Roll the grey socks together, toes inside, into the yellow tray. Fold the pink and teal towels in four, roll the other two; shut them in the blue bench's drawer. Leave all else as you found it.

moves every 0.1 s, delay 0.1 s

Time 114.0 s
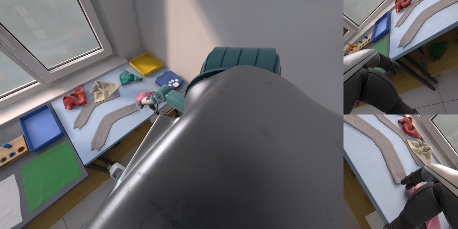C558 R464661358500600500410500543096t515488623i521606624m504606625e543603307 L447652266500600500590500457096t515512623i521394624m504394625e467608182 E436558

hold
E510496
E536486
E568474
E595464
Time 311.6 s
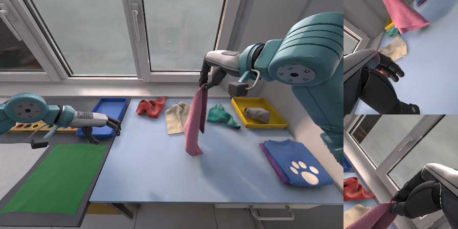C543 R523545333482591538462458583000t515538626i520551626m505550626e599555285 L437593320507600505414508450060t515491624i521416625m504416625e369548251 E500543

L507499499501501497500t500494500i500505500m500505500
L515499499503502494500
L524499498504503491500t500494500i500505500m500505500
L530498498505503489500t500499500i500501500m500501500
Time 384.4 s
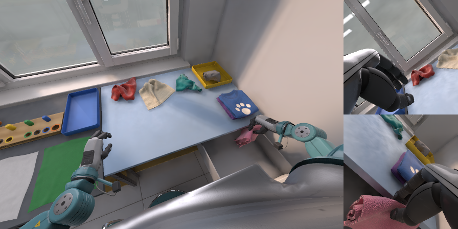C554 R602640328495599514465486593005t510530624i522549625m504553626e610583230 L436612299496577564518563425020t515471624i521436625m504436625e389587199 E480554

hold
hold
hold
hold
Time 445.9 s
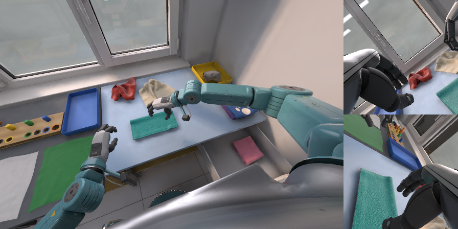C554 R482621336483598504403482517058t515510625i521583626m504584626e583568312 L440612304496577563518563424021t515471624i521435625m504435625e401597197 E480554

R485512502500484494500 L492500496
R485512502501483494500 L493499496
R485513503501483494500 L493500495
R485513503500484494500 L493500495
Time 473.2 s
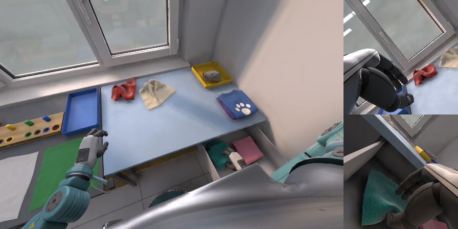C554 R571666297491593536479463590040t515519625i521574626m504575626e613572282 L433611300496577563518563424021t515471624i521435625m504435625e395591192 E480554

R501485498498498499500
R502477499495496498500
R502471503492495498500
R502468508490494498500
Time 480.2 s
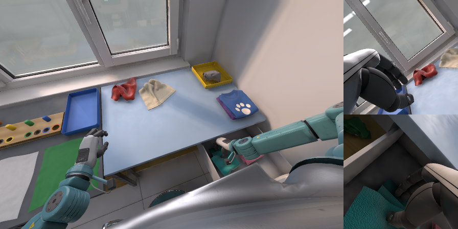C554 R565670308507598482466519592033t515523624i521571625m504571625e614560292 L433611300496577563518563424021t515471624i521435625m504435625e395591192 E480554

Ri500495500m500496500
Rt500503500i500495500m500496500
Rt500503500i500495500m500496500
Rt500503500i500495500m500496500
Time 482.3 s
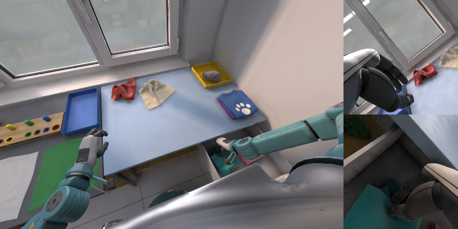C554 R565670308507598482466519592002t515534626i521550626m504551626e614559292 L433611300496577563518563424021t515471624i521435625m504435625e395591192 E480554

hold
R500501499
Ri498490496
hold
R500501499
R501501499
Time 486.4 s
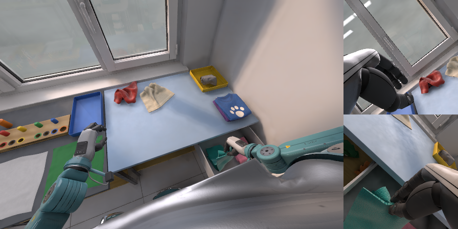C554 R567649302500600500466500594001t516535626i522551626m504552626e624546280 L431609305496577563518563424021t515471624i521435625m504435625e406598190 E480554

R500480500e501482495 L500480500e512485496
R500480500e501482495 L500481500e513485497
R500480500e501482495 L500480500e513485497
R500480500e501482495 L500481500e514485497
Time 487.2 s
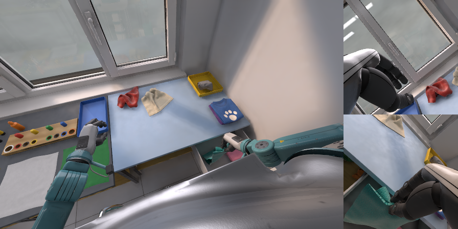C554 R565651307500600500466500594001t516535626i522551626m504552626e623549281 L429611310496577563518563424021t515471624i521435625m504435625e416603192 E480554

R500500500 Le504502500
hold
hold
hold
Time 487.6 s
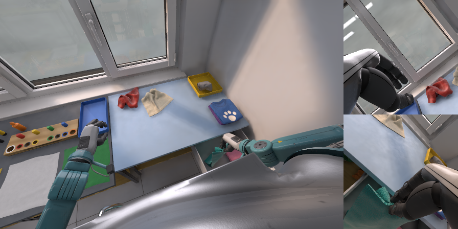C554 R565652307500600500466500594001t516535626i522551626m504551626e623550280 L429612310496577563518563424021t515471624i521435625m504435625e419604191 E480554

hold
hold
R501492499
R501485498
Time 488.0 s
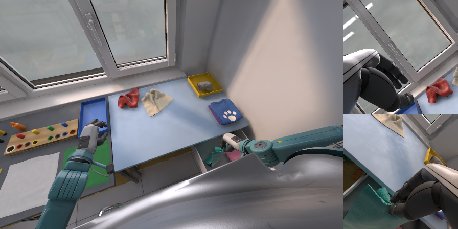C554 R565652307500600500466500594001t516535626i522551626m504551626e623550281 L429612310496577563518563424021t515471624i521435625m504435625e419604191 E480554

R501481497
R500483497
R500489498
hold
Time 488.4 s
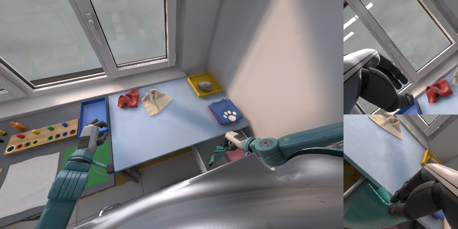C554 R566645306500600500466500594001t516535626i522551626m504551626e624544281 L429612310496577564518563424021t515471624i521435625m504435625e419604191 E480554

hold
hold
hold
hold
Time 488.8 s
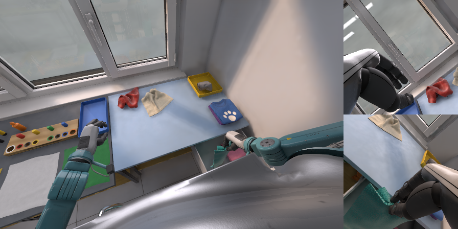C554 R566644306500600500466500594001t516535626i522551626m504551626e624543281 L429612310496577563518563424021t515471624i521435625m504435625e419604191 E480554

hold
hold
hold
hold
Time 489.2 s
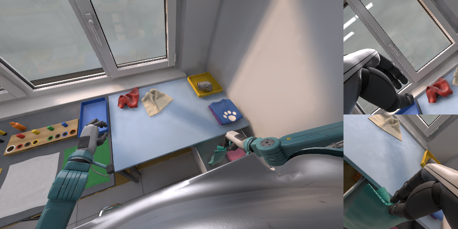C554 R566644306500600500466500594001t516535626i522551626m504551626e624543281 L429612310496577563518563424021t515471624i521435625m504435625e419604191 E480554

hold
hold
hold
hold
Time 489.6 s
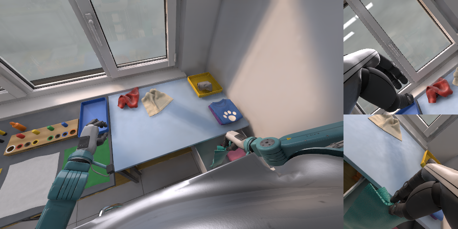C554 R566644306500600500466500594001t516535626i522551626m504551626e624543281 L429611310496577563518563424021t515471624i521435625m504435625e419604191 E480554

hold
hold
hold
hold
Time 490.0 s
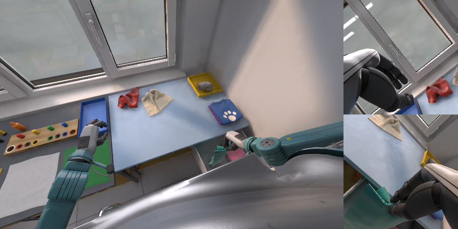C554 R566644306500600500466500594001t516535626i522551626m504551626e625543281 L429611310496577563518563424021t515471624i521435625m504435625e419604191 E480554

hold
hold
hold
hold
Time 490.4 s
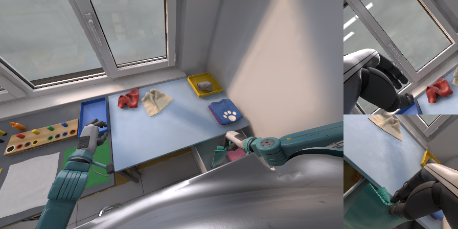C554 R566644306500600500466500594001t516535626i522551626m504551626e625543281 L429611310496577563518563424021t515471624i521435625m504435625e419604191 E480554

hold
hold
hold
hold
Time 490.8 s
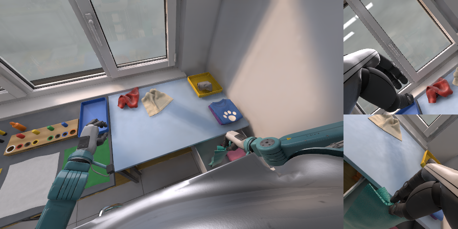C554 R566644306500600500466500594001t516535626i522551626m504551626e625543281 L429611310496577563518563424021t515471624i521435625m504435625e419604191 E480554

hold
hold
hold
hold
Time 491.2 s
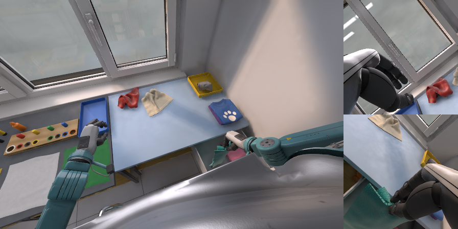C554 R566644306500600500466500594001t516535626i522551626m504551626e625543281 L429611310496577563518563424021t515471624i521435625m504435625e419604191 E480554

hold
hold
hold
hold
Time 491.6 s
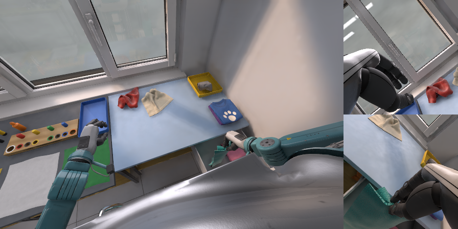C554 R566644306500600500466500594001t516535626i522551626m504551626e625543281 L429611310496577563518563424021t515471624i521435625m504435625e419604191 E480554

hold
hold
R502500495
R504501489
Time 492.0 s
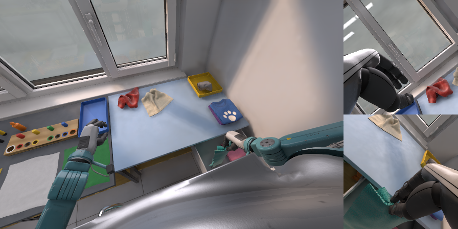C554 R566644306500600500466500594001t516535626i522551626m504551626e625543281 L429611310496577563518563424021t515471624i521435625m504435625e419604191 E480554

R507501482
R509502477
R509505476
R507508480
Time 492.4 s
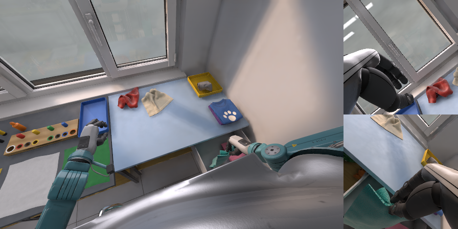C554 R568644299500600500466500594001t516535626i522551626m504551626e625541280 L429611310496577563518563424021t515471624i521435625m504435625e419604191 E480554

R502513494499500499500
R496516509498500499500
R493516519498500499500
R492513523498500499500
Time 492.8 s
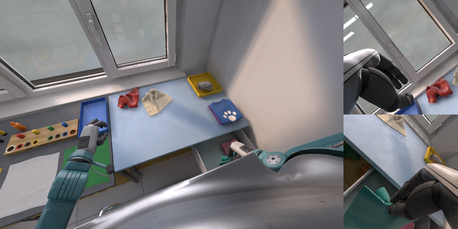C554 R569649296501600499466502594001t516535626i522551626m504551626e625545279 L429611310496577563518563424021t515471624i521435625m504435625e419604192 E480554

R492511524498500499500
R491511524498500499500
R491510524
R491510524498500500500
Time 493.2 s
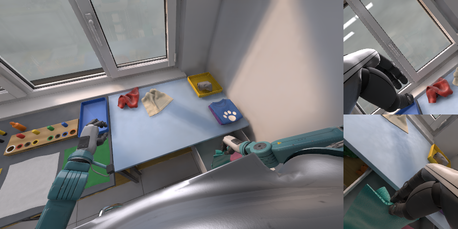C554 R566655306502600496466505594001t516535626i522551626m504551626e623552281 L429611310496577563518563424021t515471624i521435625m504435625e419604192 E480554

R491510524
R491510524
R491512523
R491514522501500500500
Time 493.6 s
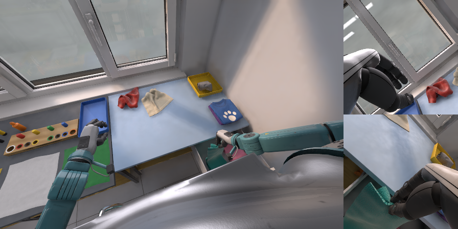C554 R562659316502600494466507594001t516535626i522551626m504551626e620558283 L429611310496577563518563424021t515471624i521435625m504435625e419604191 E480554

R492514521502500500500
R493514520502500500500
R494511517502500501500
R495508513
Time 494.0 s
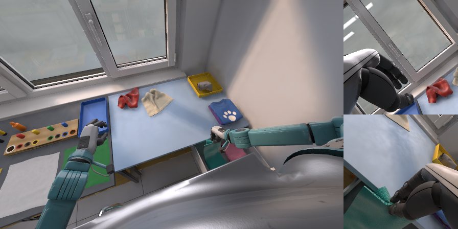C554 R559665325502600495466505594001t516535626i522551626m504551626e616566285 L429611310496577563518563424021t515471624i521435625m504435625e419604191 E480554

R497504507
hold
hold
hold
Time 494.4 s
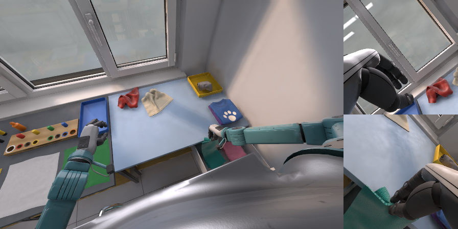C554 R557667329501600496466504594001t516535626i522551626m504551626e614568286 L429611310496577563518563424021t515471624i521435625m504435625e419604191 E480554

R501501500501500500500
R502505499503500501500
R502509496506500502500e499507494
R502515493509500503500
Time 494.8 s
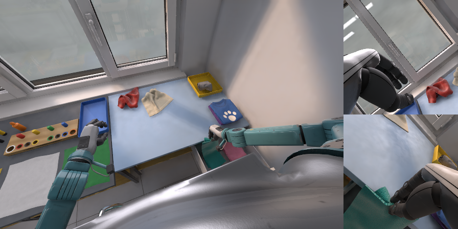C554 R558668329501600498466502594001t516535626i522551626m504551626e614569285 L429611310496577563518563424021t515471624i521435625m504435625e419604191 E480554

R504520492512500504500
R505522490513500505500
R506521488513500505500
R506518485511500504500
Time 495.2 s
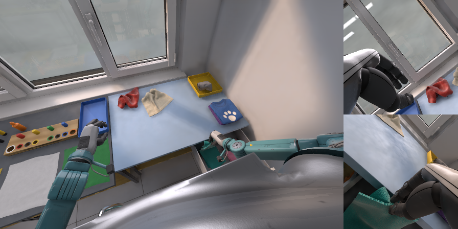C554 R559676326495599514466485593001t516536626i522551626m504551626e612576277 L429612310496577563518563424021t515471624i521435625m504435625e419604191 E480554

R507516483510500503500
R507515483508500503500
R507514482507500502500
R507513481505500502500
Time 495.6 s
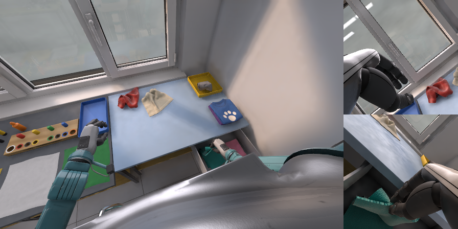C554 R562684319490595529467469589000t516536626i522551626m504551626e610584268 L429612310496577563518563424021t515471624i521435625m504435625e419604192 E480554

R507512481504500501500
R507510485
R505507490501500501500
R502503495
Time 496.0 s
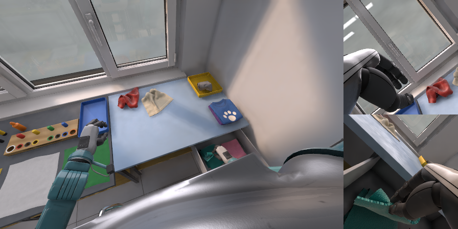C554 R565688312488594533468465588000t516536626i522551626m504551626e608587264 L429612310496577563518563424021t515471624i521435625m504435625e419604192 E480554

hold
hold
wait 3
R502503498
R504506496500499500500
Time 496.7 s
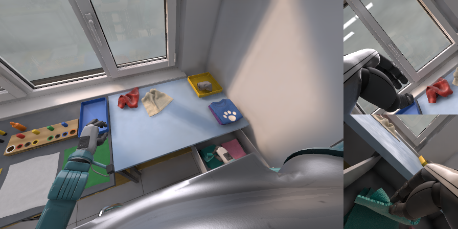C554 R565689311488593533468464588000t516536626i522551626m504551626e607588263 L429612310496577563518563424021t515471624i521435625m504435625e419604191 E480554

R505508493500498500500
R505510492
R506511490500498500500
R506511490
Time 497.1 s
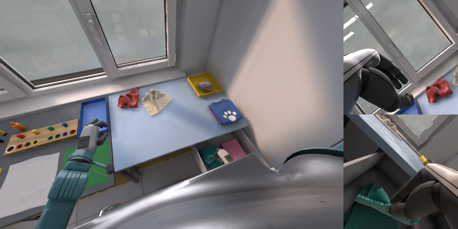C554 R567692309487593533467464587000t516536626i522551626m504551626e606589263 L429612310496577563518563424021t515471624i521435625m504435625e419604191 E480554

R506512491500498500500
R506513491500497499500
R507513492
R506512492499498500500
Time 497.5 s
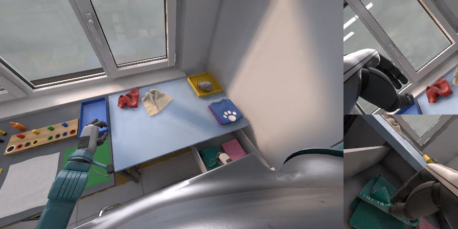C554 R570697305486593533463464586000t516536626i522551626m504551626e602592262 L429612310496577563518563424021t515471624i521435625m504435625e419604191 E480554

R504510494
R503508496499500499500
R501505498499500499500
hold
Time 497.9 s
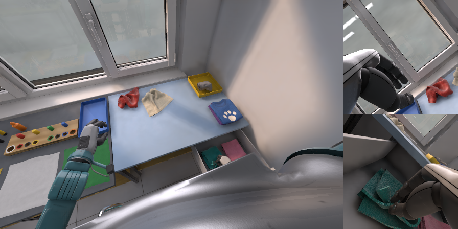C554 R572701302486594532462465586000t516536626i522551626m504551626e599595261 L429612310496577563518563424021t515471624i521435625m504435625e419604191 E480554

hold
hold
R501500498i498490496
R502500496498500499500t500510496i499496498m500500498
R502500495t500499498i499507500m500508499
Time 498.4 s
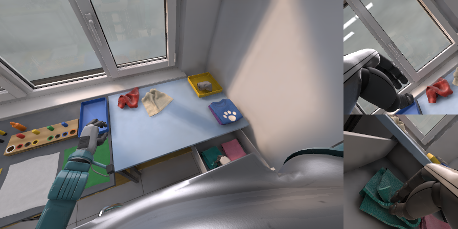C554 R572702302486594531461466586000t516536626i522551626m504551626e599595261 L429612310496577563518563424021t515471624i521435625m504435625e419604191 E480554

R502500496498500499500t499492499i499512500m500512500
R501499496498500499500t499490500i499513499m500514500
R501499496498500499500i500512499
R502499496t500497500i500507499m500504500
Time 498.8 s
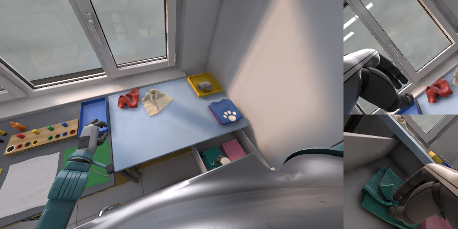C554 R573701300488595528461469587017t515530624i521562626m504563626e601594261 L429612310496577563518563424021t515471624i521435625m504435625e419604191 E480554

R501499496498500500500i500502500
R501499496498500499500i500499501
R502499496498500499500
hold
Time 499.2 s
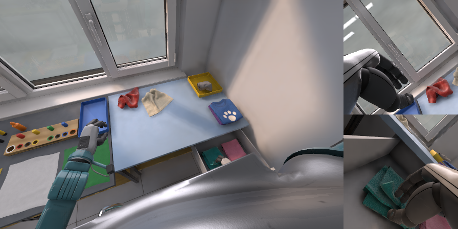C554 R573701298489596526461472588025t515527624i521568625m504567625e602593260 L429612310496577563518563424021t515471624i521435625m504435625e419604191 E480554

hold
hold
R501499496499500499500
R502497492497500499500
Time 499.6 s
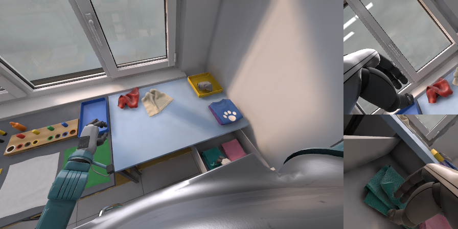C554 R574701297489596525461473588025t515527624i521567626m504567626e603592260 L429612310496577563518563424021t515471624i521435625m504435625e419604191 E480554

R504491490495501498500
R504485491494501497500
R502480495494501497500
R501478499494501498500
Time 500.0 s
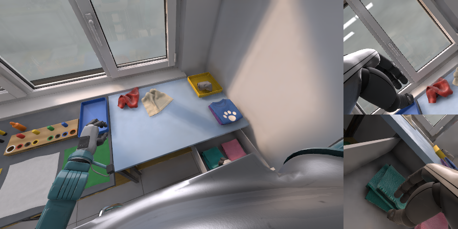C554 R575696293493598518461481590025t515527624i521567626m504567625e609587260 L429612310496577564518563424021t515471624i521435625m504435625e419604191 E480554

R500478504495502499500
R500479509496502499500
R499479511497502499500
R499479511497501499500
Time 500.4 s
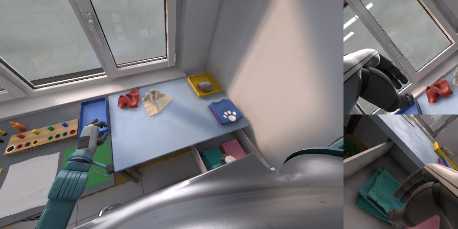C554 R575688295495599512463487592025t515527624i521567626m504567625e616578263 L429612310496577564518563424021t515471624i521435625m504435625e419604191 E480554

R499480511496502499500
R500481511496502498500
R500484509
R500488506498501499500
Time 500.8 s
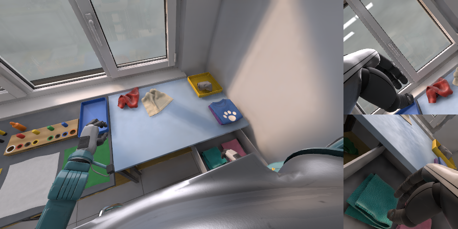C554 R575679299498600506465494593025t515527624i521567626m504567625e620570267 L429612310496577563518563424021t515471624i521435625m504435625e419604191 E480554

R500493503
hold
hold
hold
R498491506t500495500i500505500m500505500 L502499505498499500500t500506500i500494500m500494500
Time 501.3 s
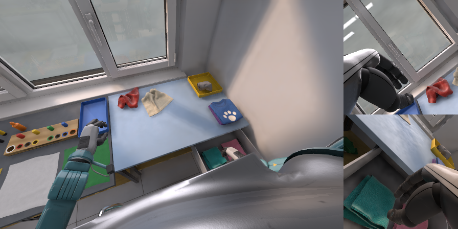C554 R575676301499600505466495594025t515527624i521567626m504567625e621567269 L429612310496577563518563424021t515471624i521435625m504435625e419604191 E480554

R496480513t500491500i500508500m500509500 L505498511496498500500t500511500i500489500m500490500
R494468523 L509497518495498499500
R492460529499500500500 L512496523494497498500i500495500
R489457533499499500500 L512495525493497498500
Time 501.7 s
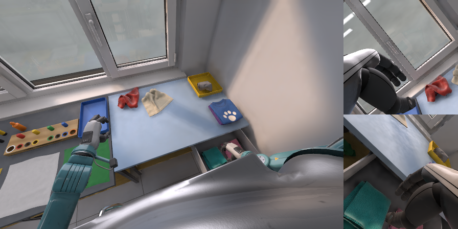C554 R574669306499600505466495594039t515520624i521574626m504574626e622561273 L431611314495580560520559422038t515480624i521426625m504427625e420606198 E480554

R485460534499497500500 L513495525493497498500
R482463537500496500500 L513495525493498498500
R479466538501496501500 L513495525493498498500e504498541
R478467539501495501500 L513495525493497499500e498494542
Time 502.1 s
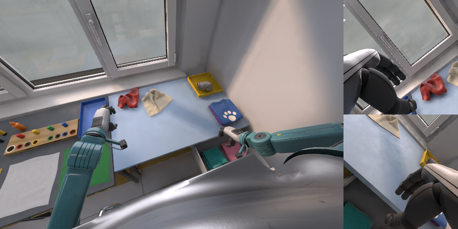C554 R569653318499600504463496593042t515518624i521575626m504576626e624550280 L436610323495585552524552418042t515482624i521425625m504425625e426608215 E480554

R477468539501495501500 L512495525493497499500e497491542
R477469539501495501500 L513496525493497498500e498489541
R475470539501495501500 L513496525493497498500e499487540
R472472539501494500500 L513496524493498498500e500486539
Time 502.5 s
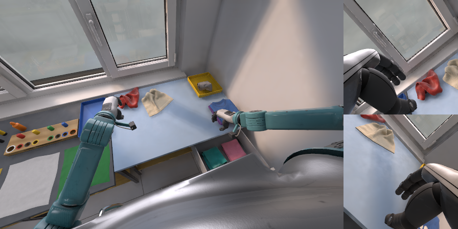C554 R558638337498600505456494590042t515518624i521575626m504576626e622549284 L442608335495591542529541414042t515482624i521425625m504425625e425605232 E480554

R470474538501494500500 L513495524493498498500e501484537
R467476537501493500500 L514496524494498498500e502482536
R465478537500493500500 L515496524495498498500e503480534
R464479536500493500500e474516528 L515497524495498498500e505480532
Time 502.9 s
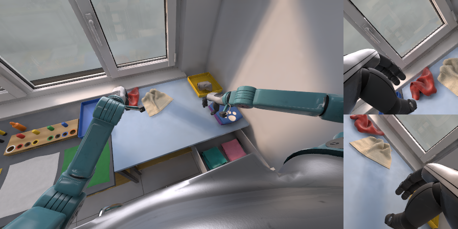C554 R546626353497600506448493585042t515518624i521575626m504576626e617555291 L448606345496595532533532411042t515482624i521425625m504425625e425598248 E480554

R464479537500494500500 L514496524495498498500e510480529
R464479537501494500500 L515496523495498498500e516481527
R464479536501493501500 L516497523494498498500e515479527
R465480536500493501500 L516497523495498499500e511475527
